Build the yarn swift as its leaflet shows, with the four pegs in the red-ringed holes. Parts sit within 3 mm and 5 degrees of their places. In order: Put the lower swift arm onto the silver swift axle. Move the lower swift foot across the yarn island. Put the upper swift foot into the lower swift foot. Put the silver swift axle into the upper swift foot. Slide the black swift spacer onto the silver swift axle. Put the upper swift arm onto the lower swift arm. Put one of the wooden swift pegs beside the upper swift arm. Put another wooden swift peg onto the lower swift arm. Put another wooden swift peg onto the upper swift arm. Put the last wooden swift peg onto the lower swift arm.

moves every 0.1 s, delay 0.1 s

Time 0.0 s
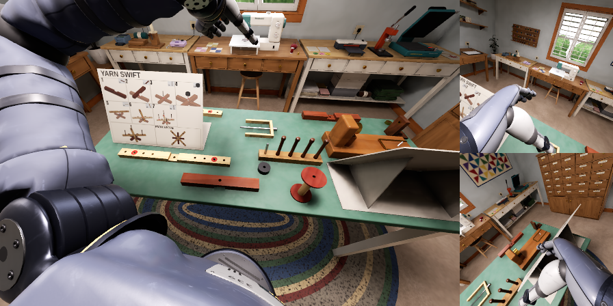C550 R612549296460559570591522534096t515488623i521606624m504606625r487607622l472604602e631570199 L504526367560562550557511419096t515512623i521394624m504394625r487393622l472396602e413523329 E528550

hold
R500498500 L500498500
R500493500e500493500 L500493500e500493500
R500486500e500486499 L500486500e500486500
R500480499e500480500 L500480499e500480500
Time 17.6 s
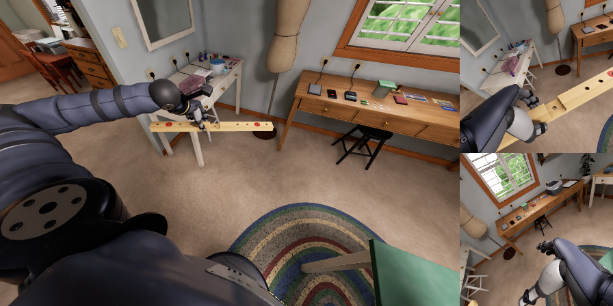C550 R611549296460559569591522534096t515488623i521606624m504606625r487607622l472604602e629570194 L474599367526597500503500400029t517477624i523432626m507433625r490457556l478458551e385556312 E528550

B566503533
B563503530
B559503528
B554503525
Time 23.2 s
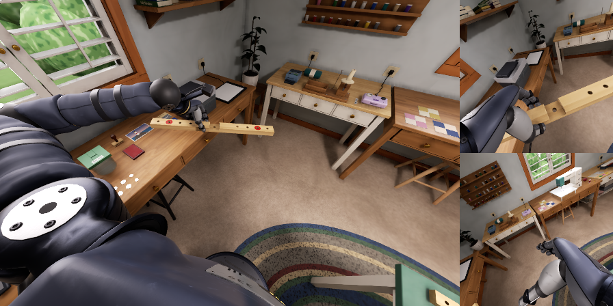C550 R612549296459559569591522534096t515488623i521606624m504606625r487607622l472604602e631570198 L474599367526597500503499400029t514476624i523432626m505432625r490457556l478458551e386556313 E528550

B520500491
B529500491
B538500491
B546500488
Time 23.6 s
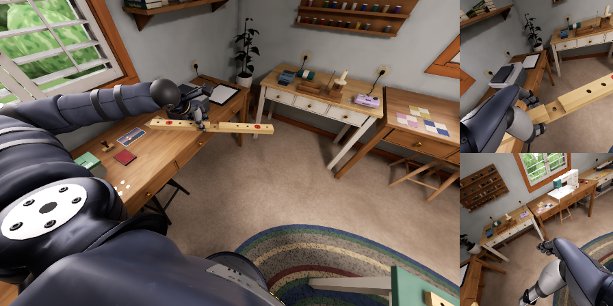C550 R612549296460559570591522534096t515488623i521606624m504606625r487607622l472604602e630570198 L474599367526597501503500400029t515476624i523432626m505432624r490457556l478458551e385556312 E528550

B553500485
B559500483
B564499480
R502501501 B567499478
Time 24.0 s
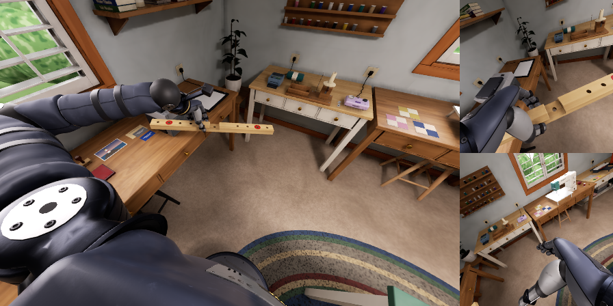C550 R612549296460559570591522534096t515488623i521606624m504606625r487607622l472604602e630570197 L475599367526597500503500400029t515476624i523432626m505432624r490457556l478458551e384556310 E528550

L502500501 B569499477
B570499477
R500499499 B569499476
B566499477
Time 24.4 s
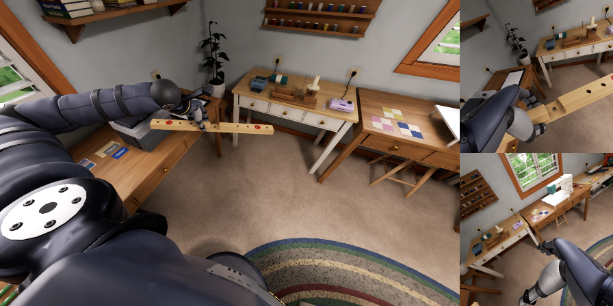C550 R612549296460559569591522534096t515488623i521606624m504606625r487607622l472604602e629570196 L475599367526597500503499400029t515476624i523432626m505432624r490457556l478458551e384556309 E528550

B563499478
B559499479
B553499482
B546500484
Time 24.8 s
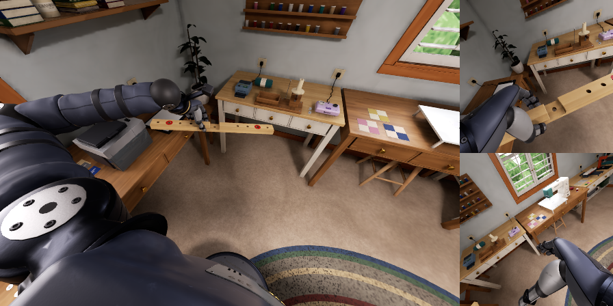C550 R612549296460560569591522534096t515488623i521606624m504606625r487607622l472604602e630570197 L474599367526597500503499400029t515476624i523432626m505432624r490457556l478458551e384556310 E528550

L498498498 B538500487
B530500489
B520500491
B511500496
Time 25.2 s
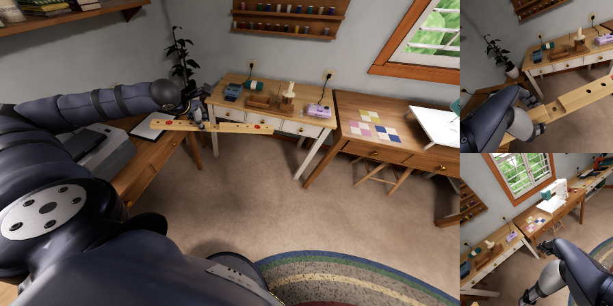C550 R612549296459560569591522534096t515488623i521606624m504606625r487607622l472604602e630570197 L474599367526597500503499400029t515476624i523432626m505432624r490457556l478458551e385556312 E528550

Lt505456480m500521491 B504500497
B503500496
B506500492
B511500488
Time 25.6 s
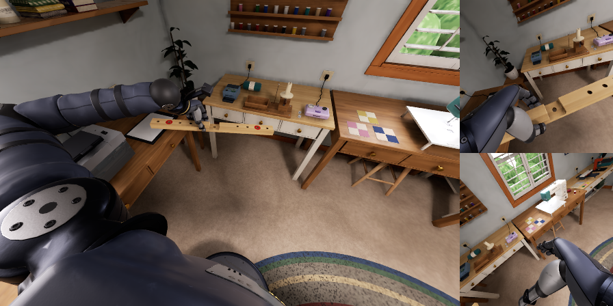C550 R612549296460559570591522534096t515488623i521606624m504606625r487607622l472604602e631570200 L474599367526597500503500400029t514476624i523432626m506432625r490457556l478458551e386556314 E528550

B516500485
B520500483
B523500480
B526499476
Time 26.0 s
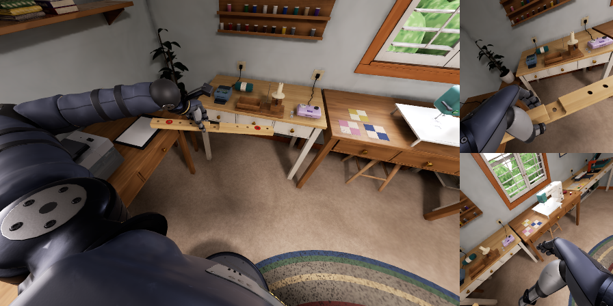C550 R612549296460559570591522534096t515488623i521606624m504606625r487607622l472604602e630570199 L474599367526597500503499400029t514476624i523432626m506432625r490457556l478458551e385556312 E528550

L501499499 B530499472
B534499471
R502501501 B538499469
B541499464
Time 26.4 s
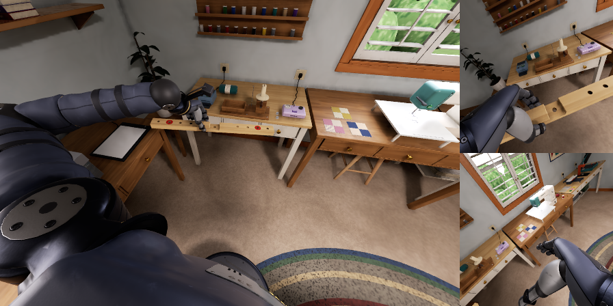C550 R612549296460559570591522534096t515488623i521606624m504606625r487607622l472604602e630570199 L475599367526597500503500400029t514476624i523432626m506432625r490457556l478458551e384556311 E528550

B544498460
B547498457
B550498455
B553498454
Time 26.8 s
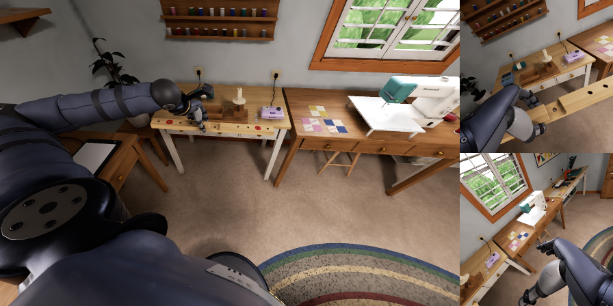C550 R612549296460559570591522534096t515488623i521606624m504606625r487607622l472604602e630570199 L475599367526597500503500400029t514476624i523432626m506432625r490457556l478458551e384556310 E528550

R501501500 L501500501 B556497450
B558497447
B561497446
B563497445
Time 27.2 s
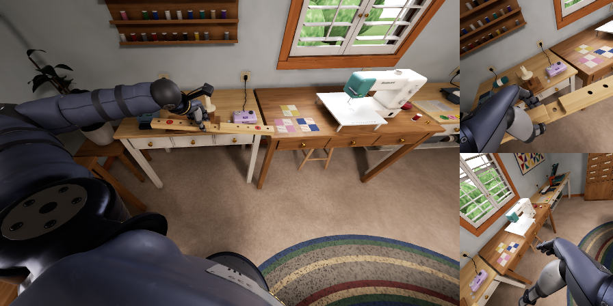C550 R612549296460560569591522534096t515488623i521606624m504606625r487607622l472604602e630570198 L475599367526597500503499400029t514476624i523432626m506432625r490457556l478458551e383556309 E528550

B565496441
R501500500 B567496439
B569496439
B571496438
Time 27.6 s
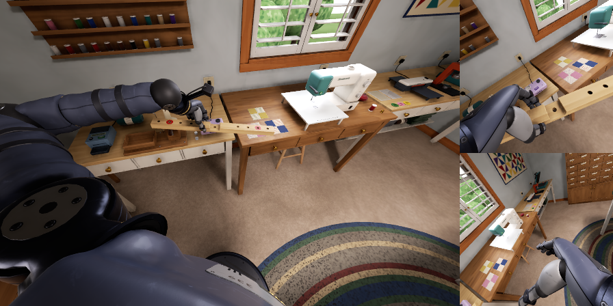C550 R612549296460560570591522534096t515488623i521606624m504606625r487607622l472604602e630570198 L475599367526597500503499400029t514476624i523432626m506432625r490457556l478458551e383556308 E528550

B572495435
B573495435
B574495435
Lt507456480i497525490 B575495435
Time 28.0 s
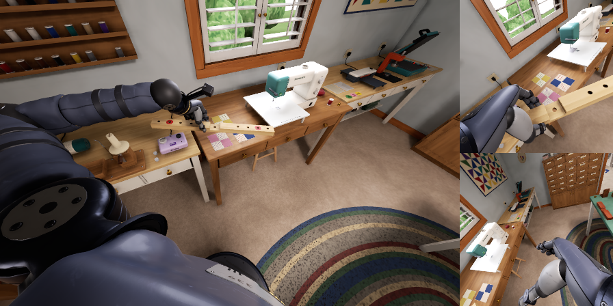C550 R612549296460560569591522534096t515488623i521606624m504606625r487607622l472604602e630570198 L475599367526597500503499400029t514476624i523432626m506432625r490457556l478458551e383556308 E528550

R501500499 B576495433
B576495433
B576494432
B576494432
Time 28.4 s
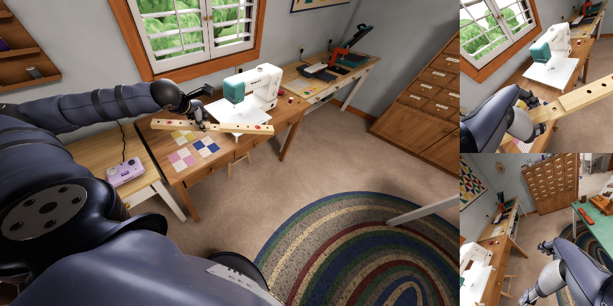C550 R612549296460560569591522534096t515488623i521606624m504606625r487607622l472604602e630570198 L475599367526597500503499400029t515476624i523432625m506432624r490457556l478458551e382556307 E528550

L502498499 B576495434
B576495435
B575495434
B574495435
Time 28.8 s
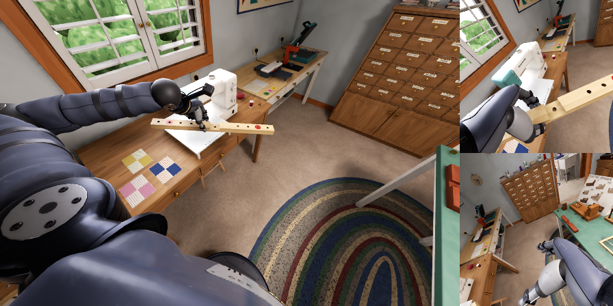C550 R612549296460560569591522534096t515488623i521606624m504606625r487607622l472604602e630570198 L475599367526597500503499400029t515476624i523432625m506432624r490457556l478458551e383556307 E528550

B573495437
B573495437
B571495439
B569496441
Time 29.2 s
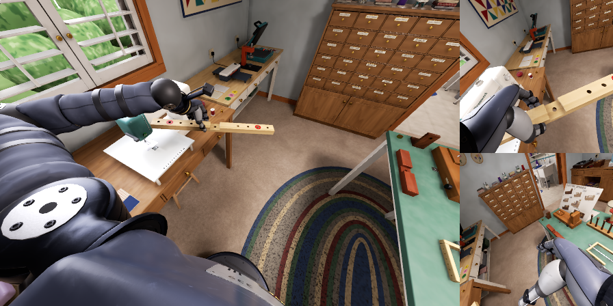C550 R612549296460560569591522534096t515488623i521606624m504606625r487607622l472604602e630570198 L475599367526597500503499400029t515476624i523432625m506432625r490457556l478458551e383556308 E528550

L500499498 B567496444
B566496445
B563496446
B561497449
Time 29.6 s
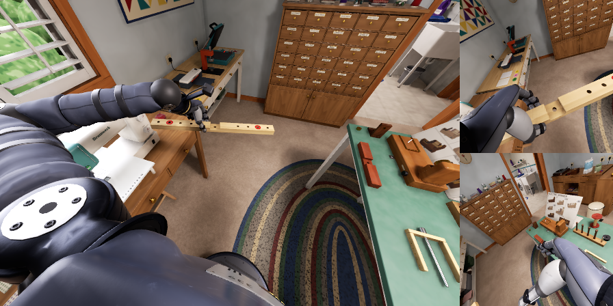C550 R612549296460560569591522534096t515488623i521606624m504606625r487607622l472604602e630570198 L475599367526597500503499400029t515476624i523432625m506432625r490457556l478458551e383556308 E528550

B559497452
B556497454
B553498455
B551498459
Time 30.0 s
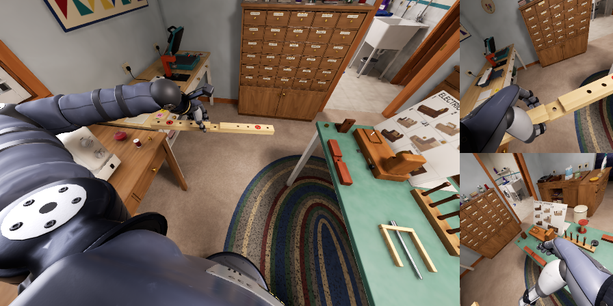C550 R612549296460560569591522534096t515488623i521606624m504606625r487607622l472604602e630570198 L475599367526597500503499400029t515476624i523432625m506432625r490457556l478458551e383556309 E528550

B548498461
B544499463
B541499467
R499499499 B538499469
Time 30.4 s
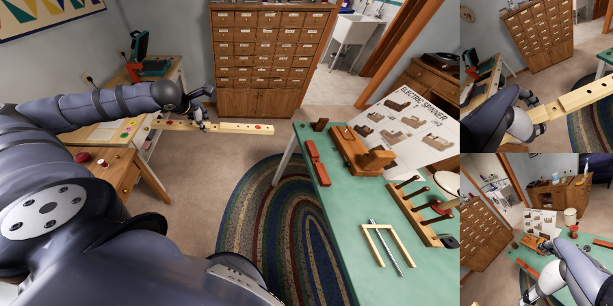C550 R612549296460559569591522534096t515488623i521606624m504606625r487607622l472604602e630570198 L475599367526597500503499400029t515476624i523432625m506432625r490457556l478458551e384556310 E528550

B535499471
L499499499 B531499475
B527500478
B524500481
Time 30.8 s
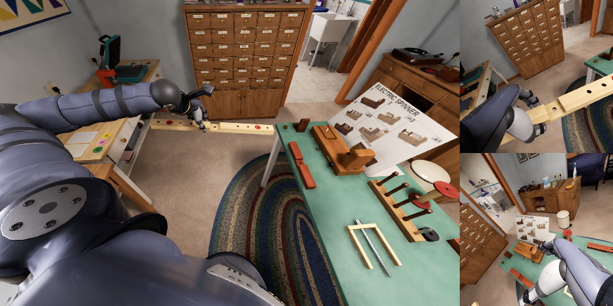C550 R612549296460559569591522534096t515488623i521606624m504606625r487607622l472604602e630570198 L475599367526597500503499400029t515476624i523432625m506432624r490457556l478458551e385556311 E528550

B520500483
R498500499 L498499499 B516500485
B512500489
R499499499 B509500492
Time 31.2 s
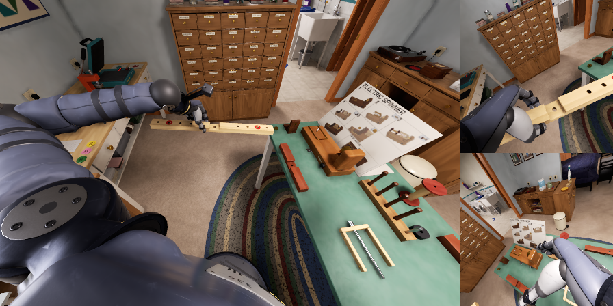C550 R611549296459559569591522534096t515488623i521606624m504606625r487607622l472604602e631570198 L474599367526597500503499400029t515476624i523432625m506432624r490457556l478458551e385556312 E528550

B505500494
hold
hold
hold
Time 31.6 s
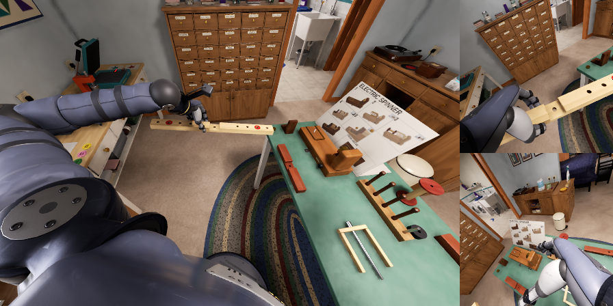C550 R612549296460559569591522534096t515488623i521606624m504606625r487607622l472604602e631570199 L474599367526597500503499400029t515476624i523432625m506432624r490457556l478458551e386556313 E528550

hold
hold
hold
hold
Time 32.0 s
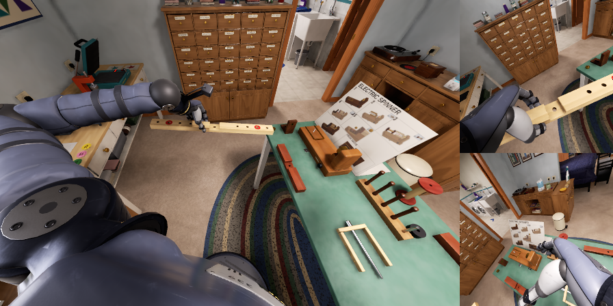C550 R612549296460559570591522534096t515488623i521606624m504606625r487607622l472604602e631570199 L474599367526597500503499400029t515476624i523432625m506432624r490457556l478458551e386556313 E528550

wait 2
Ri501500500r500494501l500499500
Ri502500500m501500500r500467498l502482507
Rm502500500r502439474l505451500
Ri502500500m502500500r502446453l507438474
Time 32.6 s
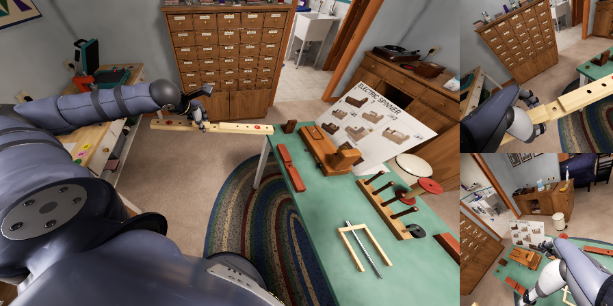C550 R612549296460559570591522534096t515488623i522605624m504606625r487594623l472599605e631570199 L474599367526597500503499400029t515476624i523432625m506432624r490457556l478458551e386556313 E528550

Rr504472453l505458454
Rl503485462
Rr500499492l500501482
Rr500500498l500501494
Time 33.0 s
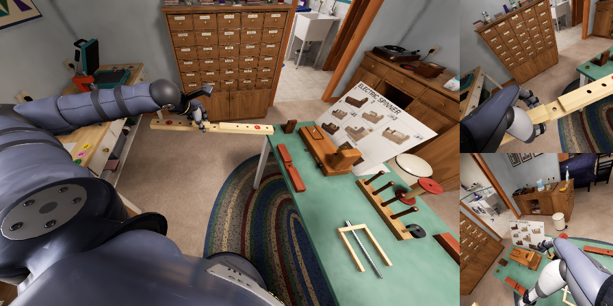C550 R612549296460559570591522534096t515488623i524605624m506606625r490540572l478538566e631570199 L474599367526597500503499400029t515476624i523432625m506432624r490457556l478458551e386556314 E528550

R498502505499500499500t500507501i500490501m500492500r500500496l501501497
R494506515497502497500t500512501i500485501m500488500l501500498
R490511528494503495500t500512501i500487500m500488500
R486516540492504493500t500512500i500489500m500488500
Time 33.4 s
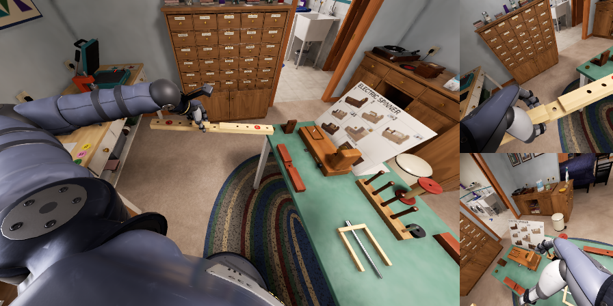C550 R611550299461562569592521533087t515495624i524595626m506599625r490540567l479539560e631570204 L474599367526597500503500400029t515476624i523432625m506432624r490457556l478458551e386556314 E528550

R482520546491504492500t500513500i500489500m500488500
R480524545491505491500t500511500i500495500m500489500e492493555
R481528542491505491500t500505500i500496500m500495500e492485544
R482533538492504492500t500499500i500499500m501500500e492485535
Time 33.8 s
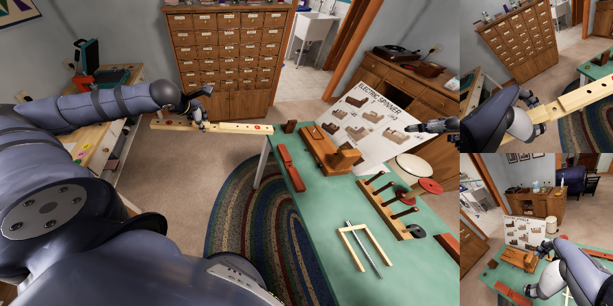C550 R604559317473574562596514525058t515510624i524582625m506584625r490540567l479539560e630570228 L474599367526597500503499400029t515476624i523432625m506432624r490457556l478458551e386556313 E528550

R483537535493503494500t500508499i499494499m500496499r500501498l500500499e490490532
R483541532494503495500t500502500i500499500m500498500r500500499l500501500e490493528 Lt505456480
R483544528495503495500t500509500i500496500m500495500r500500499l500500499e488499527
R483547523496502496500t500498500i500502500m500500501r500500501l500500501e489501522
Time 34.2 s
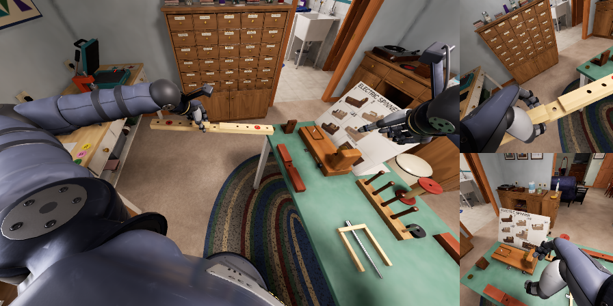C550 R597575332484583554598507518049t515515624i523578625m506580625r490540566l479539559e626565243 L474599367526597500503500400029t514476624i523432625m506432625r490457556l478458551e386556314 E528550

R484549518496502497500m500501500e489507519
R486549514497501498500t500496500
R486552512498501499500
R487552510499501499500
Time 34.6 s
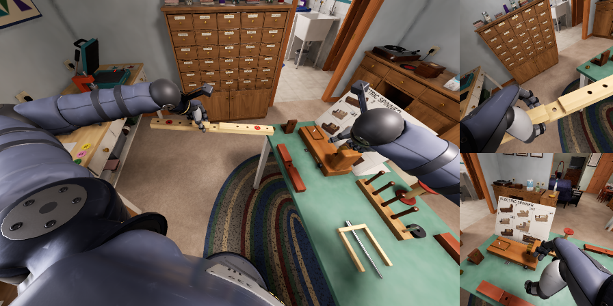C550 R591596341490586549599503515051t515514624i523580625m506580625r490540566l478539560e621568252 L474599367526597500503499400029t514476624i523432625m506432625r490457556l478458551e386556314 E528550

R487552509
R486552509499500499500e486519511
R486552509498500499500e485512514
R487551509498501499500e483514514
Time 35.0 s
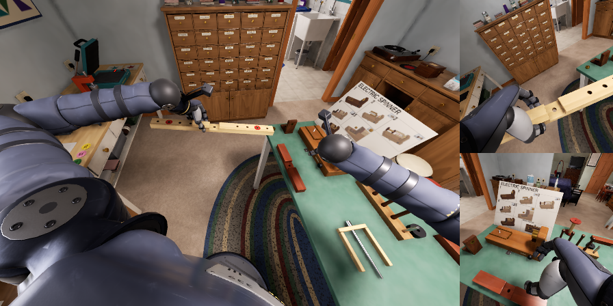C550 R585619345492587548599502514052t515513624i523580625m506580625r490540566l478539560e615577257 L474599367526597500503500400029t514476624i523432625m506432625r490457556l478458551e386556314 E528550

R487551509e482510516
R486551509499501499500e481504519
R489543508e481502518
R491533506499500499500e484502514
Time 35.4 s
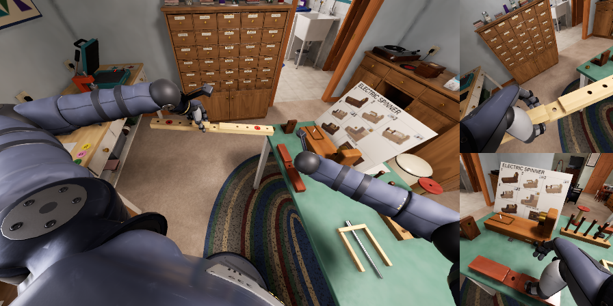C550 R579641350493588546599501513052t515513624i523580625m506580625r490540566l478539560e607581264 L474599367526597500503500400029t514476624i523432625m506432625r490457556l478458551e386556314 E528550

R495521503e489500510
R498510501
R499504500
hold
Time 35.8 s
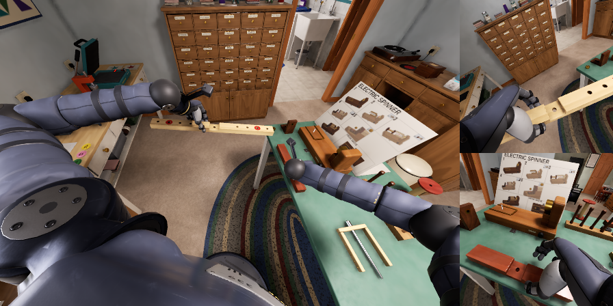C550 R577652351494589545599500513052t515513624i523580625m506580625r490540566l478539560e602582268 L474599367526597500503499400029t514476624i523432625m506432625r490457556l478458551e386556313 E528550

hold
hold
R500509499
R500519499e494504503
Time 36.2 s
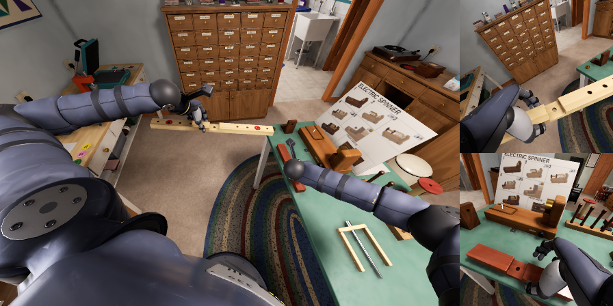C550 R576653352494589545599500513052t515513624i523580625m506580625r490540566l478539560e602582268 L474599367526597500503499400029t514476624i523432625m506432625r490457556l478458551e386556313 E528550

R500523499e492502506
R500520500e493503504
R500512499
R500504499
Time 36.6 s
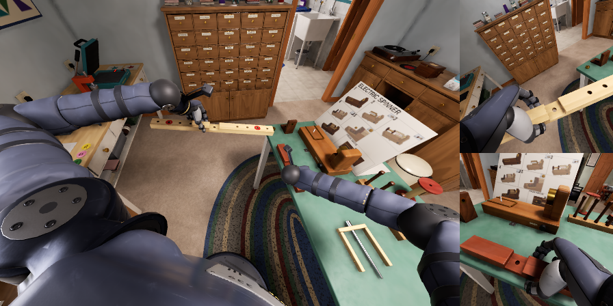C550 R577661351495589545599499513052t515513624i523580625m506580625r490540566l478539560e599584270 L474599367526597500503499400029t514476624i523432625m506432625r490457556l478458551e386556313 E528550

R500503499499500501500
hold
hold
Rt500505500i500496500m500496500
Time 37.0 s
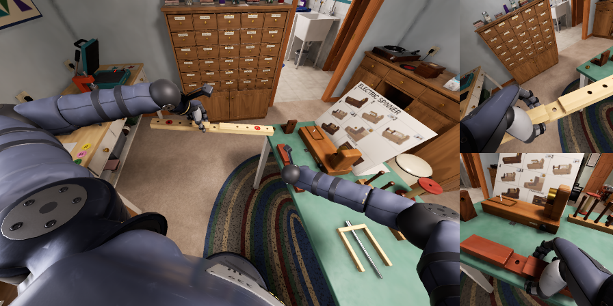C550 R577661351494589544599500513052t515513624i523580625m506580625r490540566l478539560e599584270 L474599367526597500503500400029t514476624i523432625m506432625r490457556l478458551e386556314 E528550

Rt500506500i500495500m500495500
Rm500495500
Rt500504500i500496500m500495500
Rt500504500i500496500m500495500 Lt507456480
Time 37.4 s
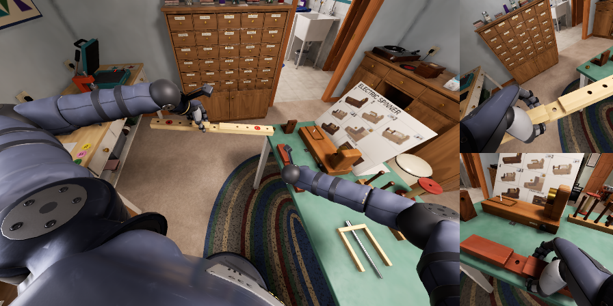C550 R577661351494590544599500513042t515519624i523576625m506575625r490540566l478539560e599584270 L474599367526597500503500400029t514476624i523432625m506432625r490457556l478458551e386556314 E528550

Rt500499500i500496500m500495500
Ri500496500m500495500
Ri500499500m500501500
Rt501518497i499494499m500493498r500500499l501500499
Rt503535489i499486496m499485494r500500497l501500497
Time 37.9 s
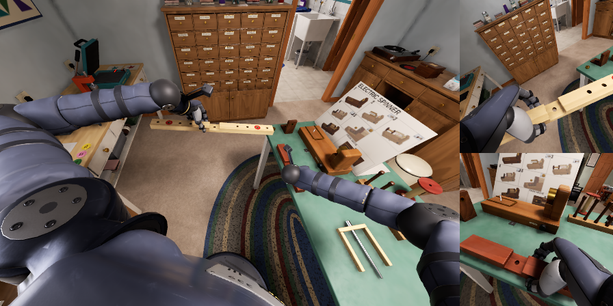C550 R577661351494589544599500513039t515518624i523572625m507571625r490540566l478539560e598584270 L474599367526597500503500400029t515476624i523432625m506432625r490457556l478458551e386556314 E528550

Rt505545481i498479493m499478491
Rr500500497l501500497
Rt505545481i498479494m499478491r500500497
Rl500500498
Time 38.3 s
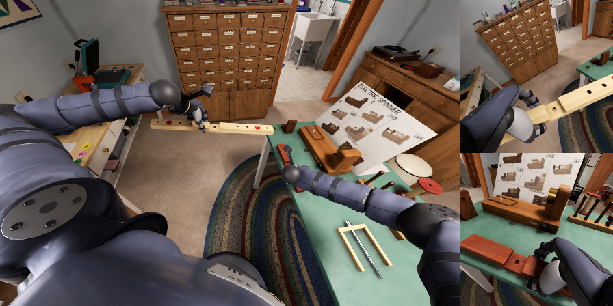C550 R577662351494590544599500514033t516521624i524570625m507570625r490541564l479539556e599584270 L474599367526597500503500400029t515476624i523432625m506432625r490457556l478458551e386556314 E528550

Rr500500497l500500498
R499501499501501500500t504545480i497479493l500500498
R499493499503501501500
R500485496505502501500r500500497l500501498
R505479485504506500500
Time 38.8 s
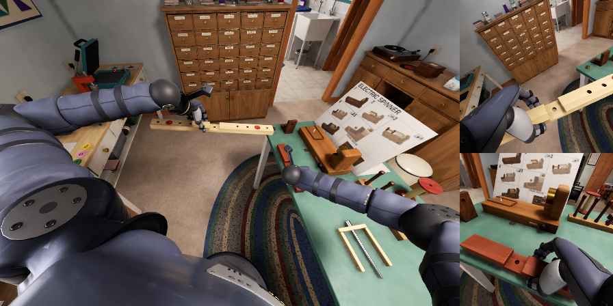C550 R576660351493588546599501513033t516521624i523570625m507570625r490541561l479539554e599584269 L474599367526597500503499400029t515476624i523432625m506432625r490457556l478458551e386556313 E528550

R508480469502510500500t503539485i498482495m499482493r500501497l500501498
R511488457501514500500t503537486i498483495m499483493l500501498
R513496451501516500500t503541483i498481494m499481492r500501497e515494488
R513501449500517500500t504545480i498478493m499479491l500501499e513489492
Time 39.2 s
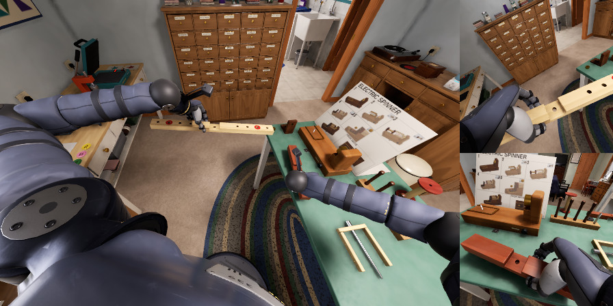C550 R580654337501587549600500497034t516521624i523570625m507570625r490542559l478541552e606582265 L474599367526597500503499400029t515476624i523432625m506432625r490457556l478458551e386556314 E528550

R513501449500517500500e512490492
R513502450500517500500r500500498e511493491
R513504454500516500500e509495491
R509510468499511500500e504502494
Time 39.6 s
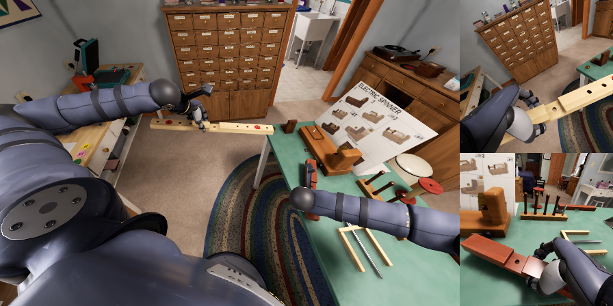C550 R586654316513587548596501472033t516521624i523570625m507570625r490543557l478542551e611577261 L474599367526597500503499400029t515476624i523432625m506432624r490457556l478458551e386556313 E528550

R504515483499506500500
R501512494
R500505499
R500502499
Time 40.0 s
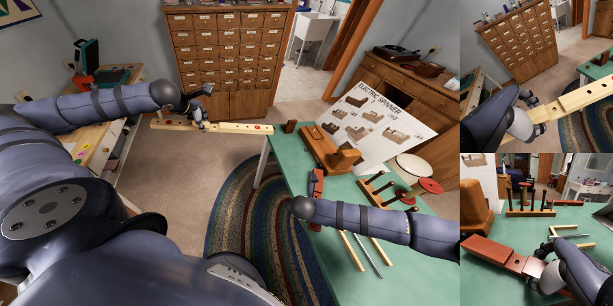C550 R588659309517587546594500465033t516521624i523570625m507570625r490543556l478542551e612579259 L474599367526597500503499400029t515476624i523432625m506432624r490457556l478458551e386556313 E528550

hold
hold
hold
hold
R500501500
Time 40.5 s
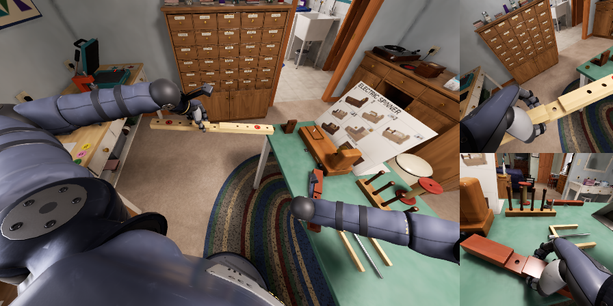C550 R588660309517587546594500465033t516521624i523570625m507570625r490543556l478542551e612580259 L474599367526597500503499400029t515476624i523432625m506432625r490457556l478458551e386556313 E528550

R501503500499499500500
R502504499498498500500
R502503499498498500500
hold
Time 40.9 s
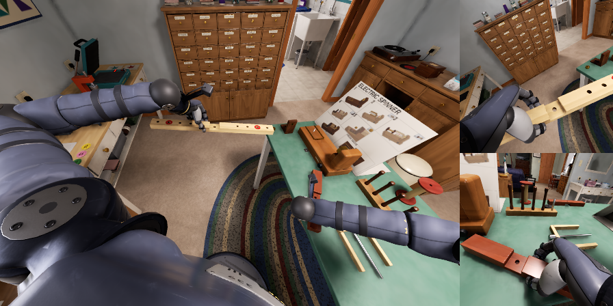C550 R588661309516588544594500467033t516521624i523570625m507570625r490543556l478542551e612580259 L474599367526597500503499400029t515476624i523432625m506432625r490457556l478458551e386556313 E528550

R501501500
R501501500500500500500
hold
hold
